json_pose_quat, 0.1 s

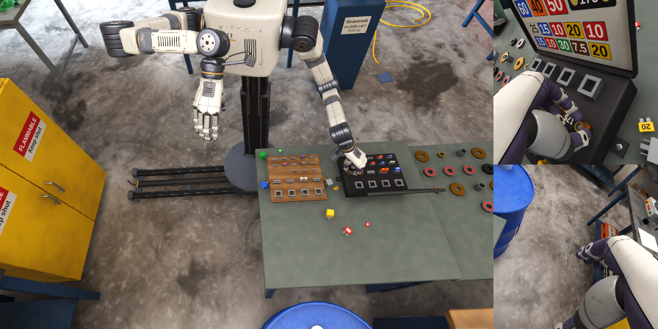R 522 18 1379, 0 0 -100, 100 0 0, 96, tips 15 -12 123, 21 106 124, 4 106 125, -13 107 122, -28 104 102. L 358 525 956, 1 0 -100, -33 -95 -1, 2, tips 17 -34 124, 16 -60 124, 7 -43 71, -9 -40 62, -22 -40 56. Base. Camera 1008 240 2019, -48 -14 -86, -22 98 -4
{"right": {"position": [0.522, 0.018, 1.379], "rotation": [0.000, -0.707, -0.707, 0.000], "gripper": 0.096, "thumb": [0.015, -0.012, 0.123], "index": [0.021, 0.106, 0.124], "middle": [0.004, 0.106, 0.125], "ring": [-0.013, 0.107, 0.122], "little": [-0.028, 0.104, 0.102]}, "left": {"position": [0.358, 0.525, 0.956], "rotation": [0.002, -0.986, 0.166, -0.004], "gripper": 0.002, "thumb": [0.017, -0.034, 0.124], "index": [0.016, -0.060, 0.124], "middle": [0.007, -0.043, 0.071], "ring": [-0.009, -0.040, 0.062], "little": [-0.022, -0.040, 0.056]}, "base": [0.000, 0.000, 0.000]}

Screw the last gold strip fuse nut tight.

{"right": {"position": [0.521, 0.019, 1.380]}, "left": {"position": [0.356, 0.526, 0.955], "rotation": [0.003, -0.988, 0.156, 0.001], "gripper": 0.000, "thumb": [0.016, -0.043, 0.121], "index": [0.017, -0.055, 0.123], "ring": [-0.010, -0.040, 0.064], "little": [-0.021, -0.039, 0.057]}}
